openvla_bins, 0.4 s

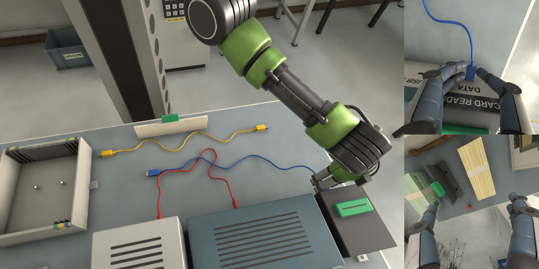R -811 170 447, 0 53 85, -7 85 -53, 126, tips 0 -75 146, 12 74 147, -12 74 147. L 324 131 597, -5 54 84, 97 -17 17, 17, tips 0 17 145, 12 -17 147, -12 -18 147. Base. Camera 1456, 0 -53 -85

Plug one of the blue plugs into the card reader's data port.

128 128 128 128 128 128 255 128 128 128 128 128 128 128 128 128 128 128 128 128 128 128 51 128 130 128 128 127 128 128 127 128 128 128 128
